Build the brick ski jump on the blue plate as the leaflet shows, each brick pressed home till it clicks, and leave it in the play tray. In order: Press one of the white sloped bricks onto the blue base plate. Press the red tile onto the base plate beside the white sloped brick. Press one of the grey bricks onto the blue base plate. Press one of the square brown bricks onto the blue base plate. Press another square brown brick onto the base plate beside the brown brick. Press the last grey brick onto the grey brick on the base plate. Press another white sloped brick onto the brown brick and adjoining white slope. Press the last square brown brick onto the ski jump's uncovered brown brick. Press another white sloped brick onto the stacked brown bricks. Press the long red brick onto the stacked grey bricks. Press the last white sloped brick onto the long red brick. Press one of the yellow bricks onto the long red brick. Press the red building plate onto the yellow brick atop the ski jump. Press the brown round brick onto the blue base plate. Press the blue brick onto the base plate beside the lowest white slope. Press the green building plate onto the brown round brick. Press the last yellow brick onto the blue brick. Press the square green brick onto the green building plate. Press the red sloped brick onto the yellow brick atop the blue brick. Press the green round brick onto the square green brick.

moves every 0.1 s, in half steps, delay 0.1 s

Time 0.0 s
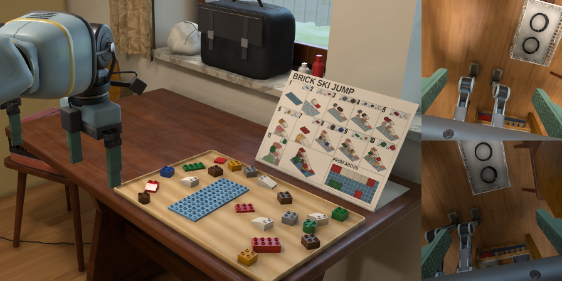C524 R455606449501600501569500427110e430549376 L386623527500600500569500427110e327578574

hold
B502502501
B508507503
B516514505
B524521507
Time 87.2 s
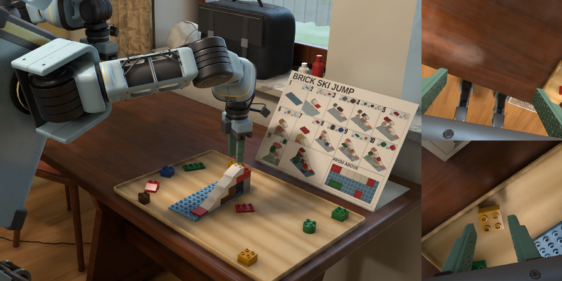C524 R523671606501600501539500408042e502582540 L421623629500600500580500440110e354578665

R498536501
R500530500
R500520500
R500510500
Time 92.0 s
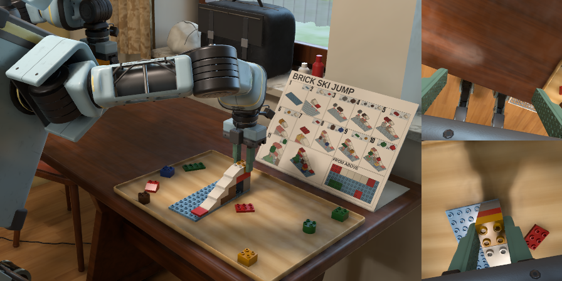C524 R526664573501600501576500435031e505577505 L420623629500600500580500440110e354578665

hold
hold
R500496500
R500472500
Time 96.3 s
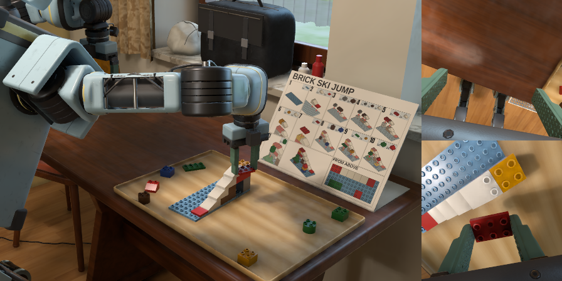C524 R526655559501600501584499554047e502580488 L420623629500600500580500440110e354578665

R495510550500466500500
R498522526502480500500
R500520508502490500500
R500510502
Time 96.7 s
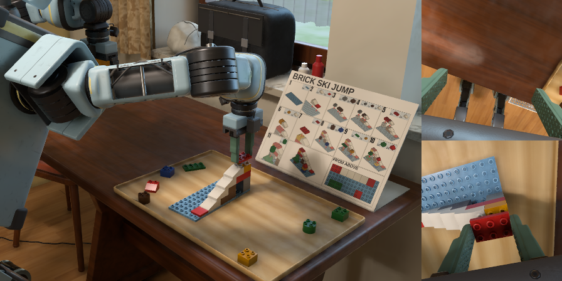C524 R525656571500600500566499575047e504576500 L420623629500600500580500440110e354578665

hold
hold
R500502498
hold
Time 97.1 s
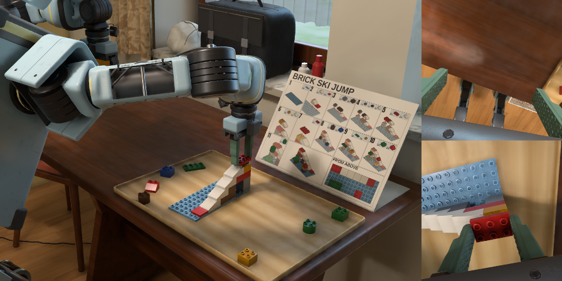C524 R525657571501600501565499576047e504577500 L420623629500600500580500440110e354578665

R500500500
hold
R500500500
R500504500
R500508500
R500508500
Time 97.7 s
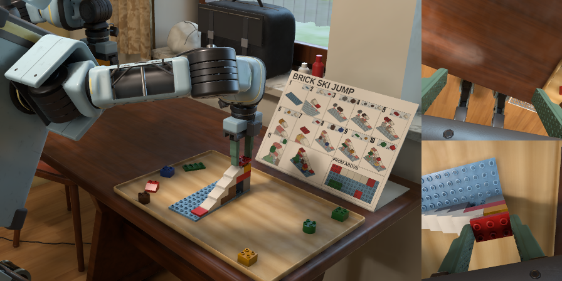C524 R525658571501600501565499576047e504577500 L420623629500600500580500440110e354578665

R500512500
R500516500
R500522500
R500528500
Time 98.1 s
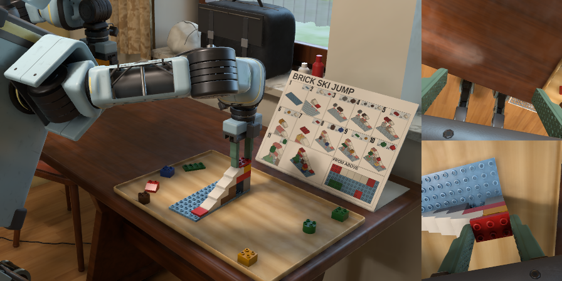C524 R525659571501600501565498576047e504577501 L420623628500600500580500440110e354578665

R500524500
R500524500
R500518500
R500506500
R500502500
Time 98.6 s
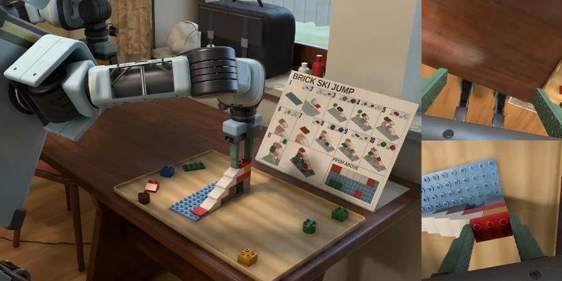C524 R525659571501600501565499576047e505577501 L420623628500600500580500440110e354578665

R500500500
hold
hold
R500500500500500502511
hold
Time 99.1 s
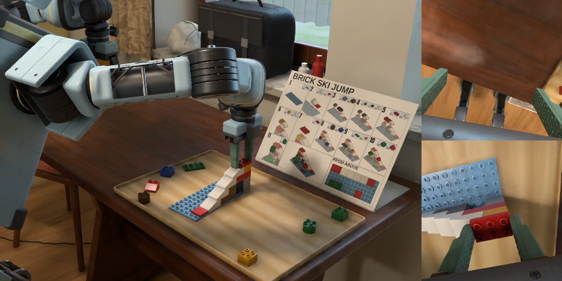C524 R525659571501600501565499576047e505577501 L420623629500600500580500440110e354578665

R498500500500500500500
hold
R498486500500502500500
R492460498500506500500
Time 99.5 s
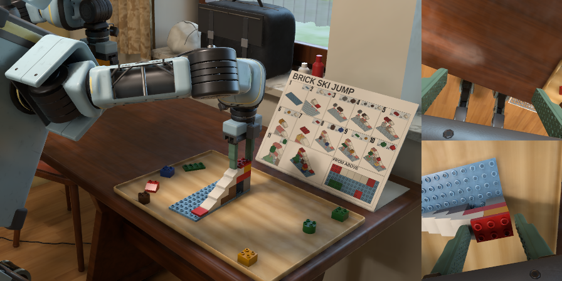C524 R525659571500600501565499576058e505577501 L421623629500600500580500440110e354578665

R469458493499522498500
R432478482495546497500
R407500475493564496486
R400514473491572496500e498502491
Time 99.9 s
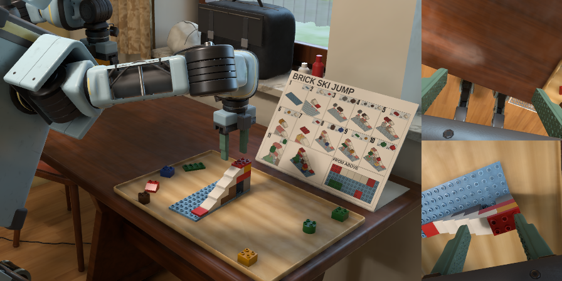C524 R517652569502600499578499563058e503575497 L421623629500600500580500440110e354578665

R398522472491574496500
R394526469490576498500
R392526471490576500500
R387530472489578502500
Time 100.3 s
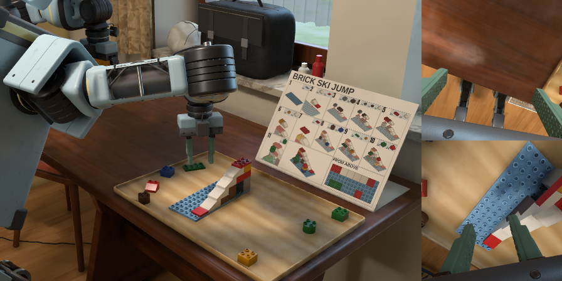C524 R498656564503600492598499520044e503574496 L421623629500600500580500440110e354578665

R385532472489580504500
R391532473490578506500e508510528
R405536476492570506500
R432538484495552505500
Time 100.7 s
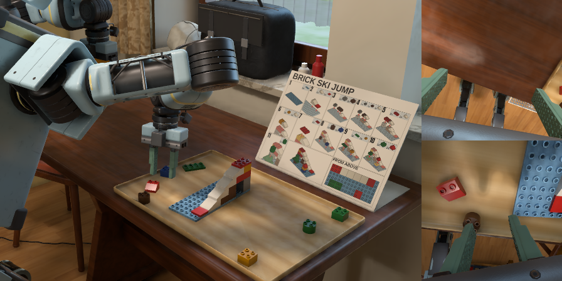C524 R470663557493599485590499456044e504574503 L420623629500600500580500440110e354578665

R463538491497530503500
R486528497500514502500
R498514500
hold
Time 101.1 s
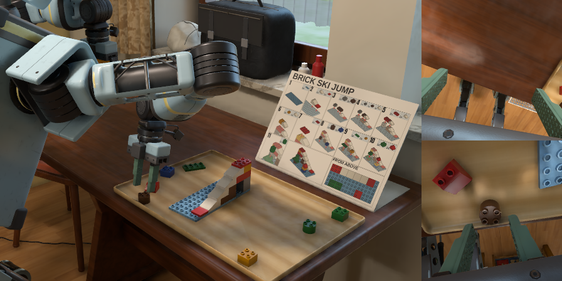C524 R460671555487598485575500434044e505577508 L421623629500600500580500440110e354578665

hold
R500514502
R498528500
R498530500
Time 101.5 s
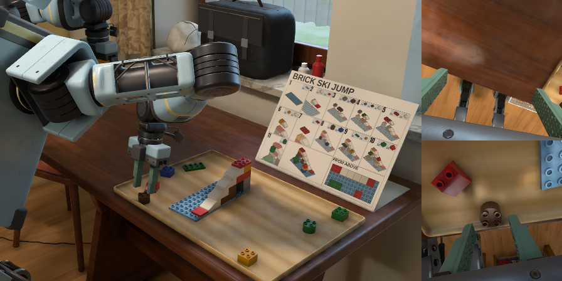C524 R460673555487598485575500434044e505578509 L420623629500600500580500440110e354577665

R500526500
R502518500
R500508500
R500502500
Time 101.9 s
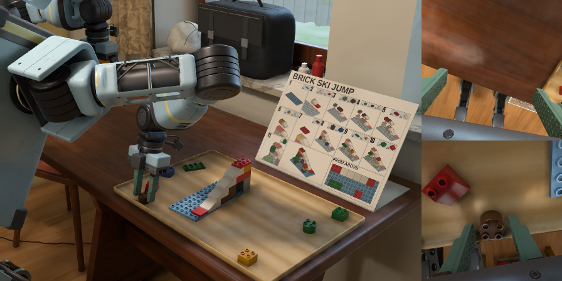C524 R460678555487598485575500434044e506580512 L421623629500600500580500440110e354578665

hold
R500500500500500500460
R500500500500500500460
R500500500500500500460
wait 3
R500500500500500500466
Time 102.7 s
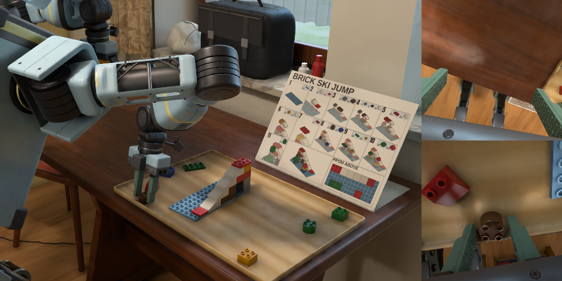C524 R460678555487598485575500434034e506580512 L421623629500600500580500440110e354578665

hold
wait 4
R519488508500496500500
R541476518500492500500
R567476530500490500500e498486481
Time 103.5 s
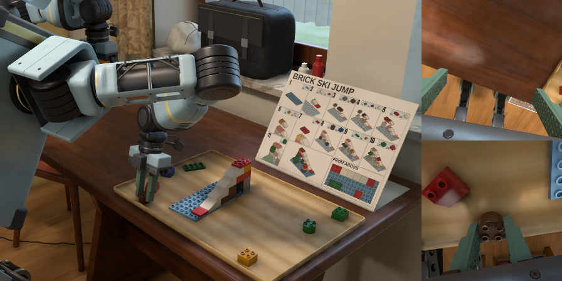C524 R462677555487598485576500435030e506580512 L420623629500600500580500440110e354578665

R589482541500486500500e498494491
R598488545500484500500
R600490548500484500500
R600490548500482500500
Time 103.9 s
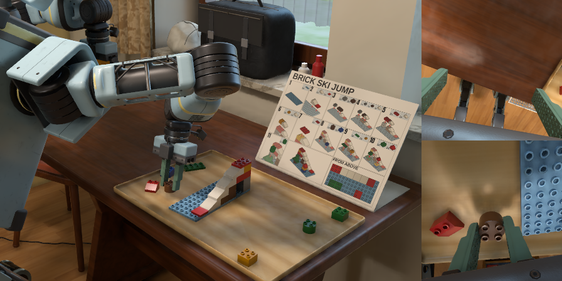C524 R480673563488598484582501442030e505578510 L420624629500600500580500440110e354578665

R598494545498482500500
R589496541500486498500
R574502534500488498500
R552508524500490498500
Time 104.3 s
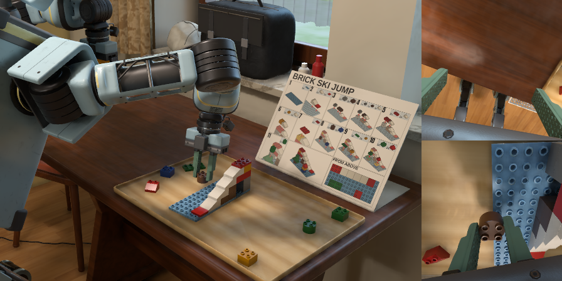C524 R501671573490598482588501452030e505577517 L421623629500600500580500440110e354578665

R531514515500494498500
R515512507
R506508501
hold
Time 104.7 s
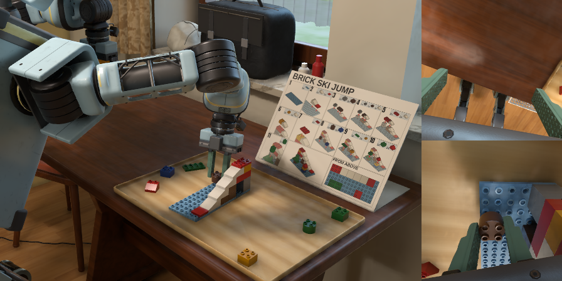C524 R509674577491598482590500457030e505579522 L421623629500600500580500440110e354578665

hold
hold
R499504498
R497508497
R499510498
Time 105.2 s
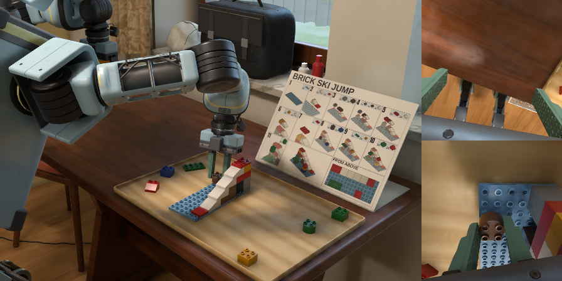C524 R509674577492598482590500457030e505579522 L421623629500600500580500440110e354578665

R500510500
R500514500
R498516500
R500520500
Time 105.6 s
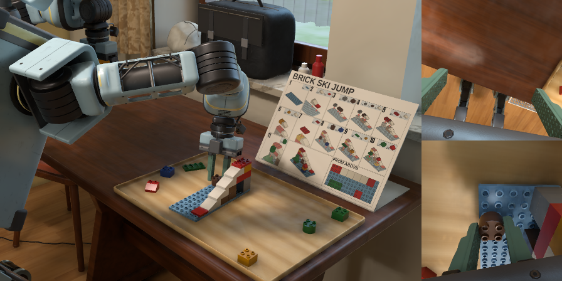C524 R509676577492598482590500457030e506580522 L420623629500600500580500440110e354578665

R500520500
hold
R500518500
R498510500
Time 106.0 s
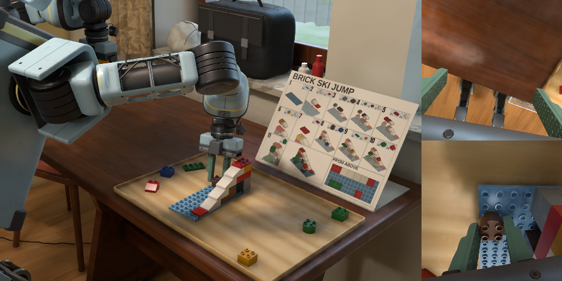C524 R509677577492598482590500457030e506581523 L420623628500600500580500440110e354578665

R498502500
R498500500
hold
hold
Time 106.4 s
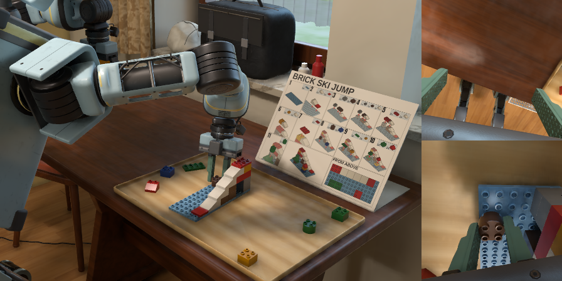C524 R509677577492598482590500457030e506580522 L421623629500600500580500440110e354578665

hold
R500500500500500500512
hold
hold
hold
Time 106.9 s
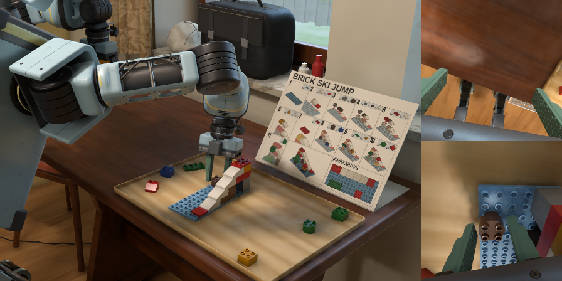C524 R509677577492598482590500457042e506580522 L421623629500600500580500440110e354578665

R500496502
R497472503502504500500
R488450507502514500500
R463456518505546497500e498480481
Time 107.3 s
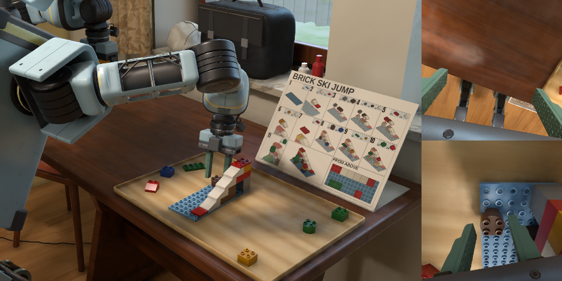C524 R508672577491598483589500455042e505579521 L421623629500600500580500440110e354578665

R437474531508576494500e497480497
R428488535508586492500e493474513
R430498535506584491500
R435502532504582491500
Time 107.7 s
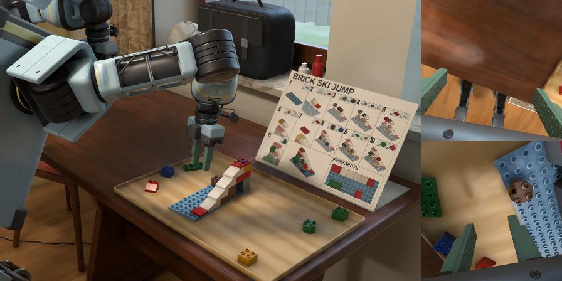C524 R495667583490599493553500415042e504574520 L420624629500600499580500440110e354578665

R437504531505578489500
R440506529503576488500
R442506528502574490500e490498543
R445508526500570492500e501526531
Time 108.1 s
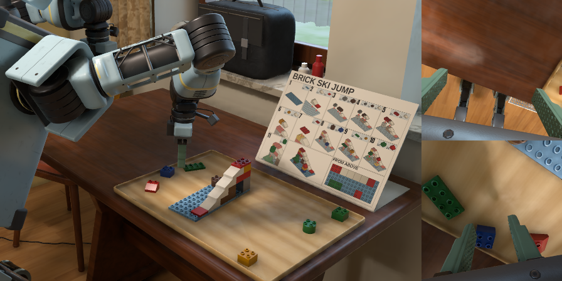C524 R482668590496600500498500400042e502568529 L420623629500600500580500440110e354578665

R461514516499552494500e505538522
R479518510501534496500e505534513
R490512506500518498500e505524503
Re501510502
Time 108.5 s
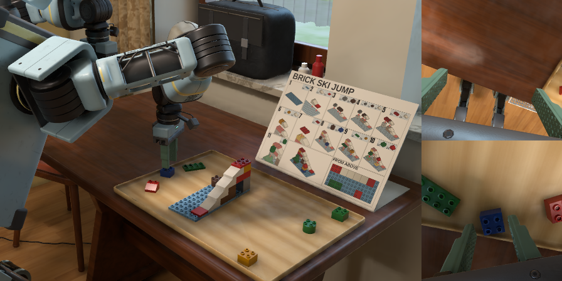C524 R474671594500600501464501407042e502574534 L421623629500600500580500440110e354578665

hold
hold
R500516500e504522501
R498530500500498500500e509538498
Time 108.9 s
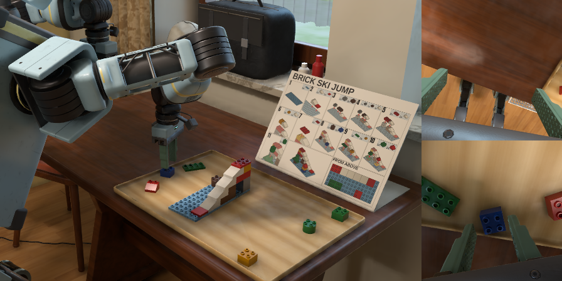C524 R474672594501600501463501407042e502575535 L420623629500600500580500440110e354578665

R498532500
R500526500
R500518500
R500508500
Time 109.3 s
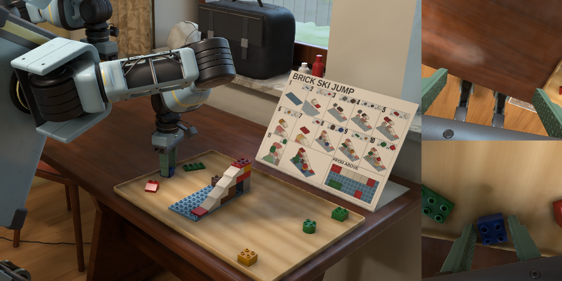C524 R474678594500600501464501407042e503581536 L421623629500600500580500440110e354577665

R500502500
R500500500500500500460
R500500500500500500460
R500500500500500500466
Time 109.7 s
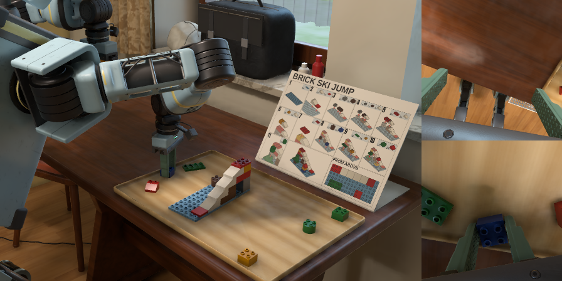C524 R474679594500600501464501407034e503582536 L421623629500600500580500440110e354577665

hold
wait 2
R512496476500506500500
R524490450500512500500
R534484426500518500500
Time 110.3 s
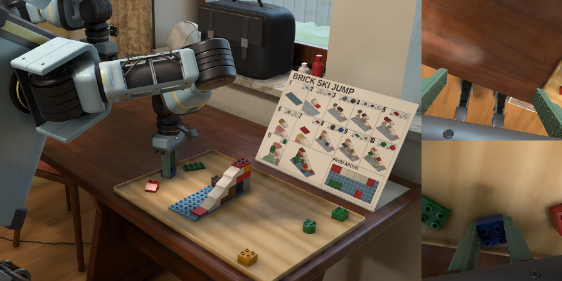C524 R475678590500600501461501408030e504581534 L420623629500600499580500440110e354577665

R542482407500522500500
R546482400500524500500e506508368
R543484401500524502500e495518363
R539488412498522501500
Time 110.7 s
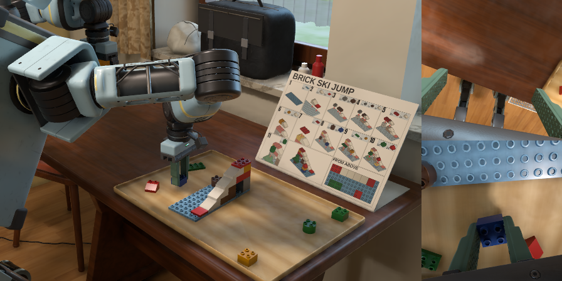C524 R485674570500600502446501416030e506581509 L421623629500600500580500440110e354578665

R534492426498518500500
R524500448498512500500
R514512466498508500500
R507512485
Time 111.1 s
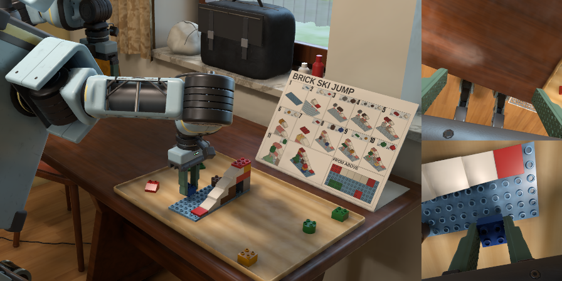C524 R491674556500600501436501423030e502586487 L420623628500600500580500440110e354578665

R503508497
hold
hold
R500500500
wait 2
R500502498
R502506499
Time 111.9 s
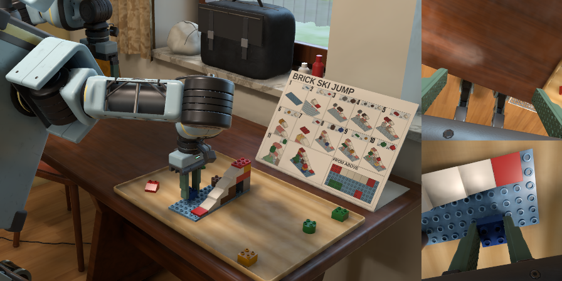C524 R491675555500600501436501424030e502587485 L421623629500600500580500440110e354578665

R502508499
R500508500
R500512500
R500518500
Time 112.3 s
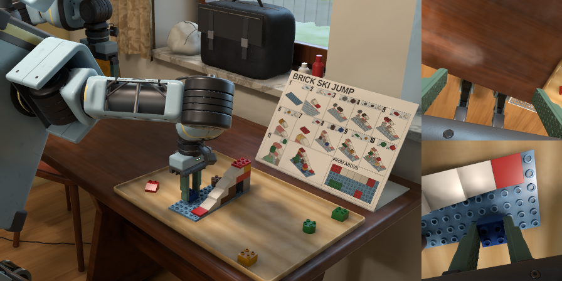C524 R492676555500600500436501424030e502588486 L421623629500600500580500440110e354578665

R500520500
R500520500
hold
hold
R500510500
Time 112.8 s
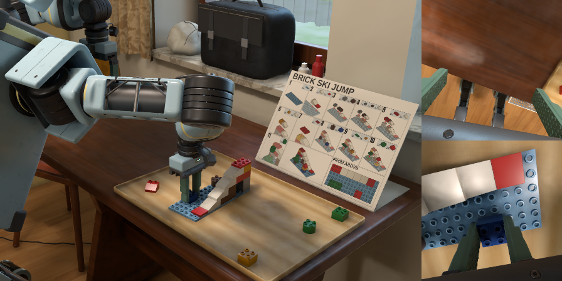C524 R492677555501600501436501424030e502587487 L420623628500600500580500440110e354578665

R500502500
R500500500
hold
hold
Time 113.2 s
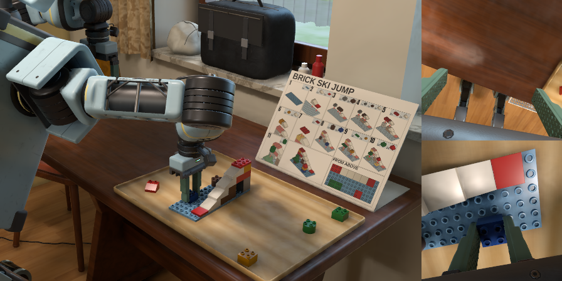C524 R492677555501600501435501424030e502587486 L421623629500600500580500440110e354578665

R498500500500500502512
hold
R500500500500500500500
hold
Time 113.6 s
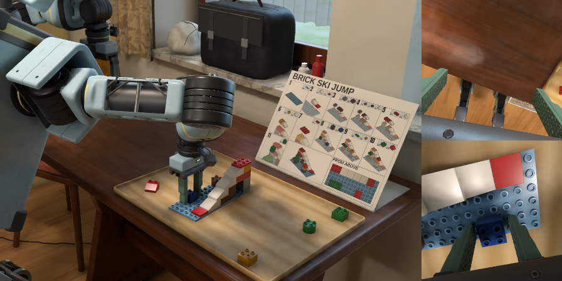C524 R491677555500600500435500424042e502587486 L421623629500600500580500440110e354578665

R500486502
R501462506500498500500
R501454531500482500500
R502464572500456500500
